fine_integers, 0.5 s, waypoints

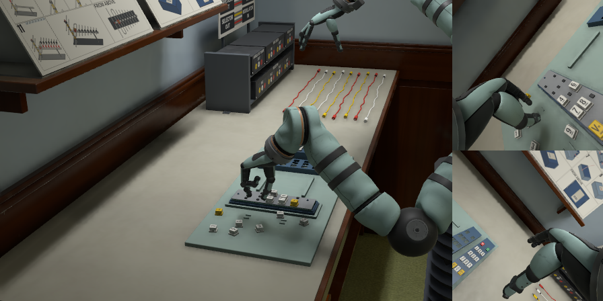R 517 -135 1095, 0 0 -100, 100 0 0, 81, tips 13 -10 103, 18 89 104, 3 90 105. L 578 310 867, 3 -1 -100, -99 15 -3, 11, tips 13 -23 104, 12 -56 106, 6 -36 60. Base. Camera 284 1442 1429, 28 -89 -37, -96 -30 -2
51682,-13539,109481,-22206,-22194,21,8060,1260,-1033,10330,1784,8896,10429,338,8961,10529,57793,31006,86688,-20329,23759,-388,1076,1267,-2281,10440,1241,-5630,10574,583,-3604,5980,0,0,0

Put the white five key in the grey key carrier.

51702,-13454,109484,-22209,-22194,29,8060,1258,-1031,10331,1785,8895,10429,337,8960,10529,60527,39253,85769,-17682,25786,-440,1081,1268,-2309,10440,1208,-5598,10574,510,-3689,6198,-3,-20,-1
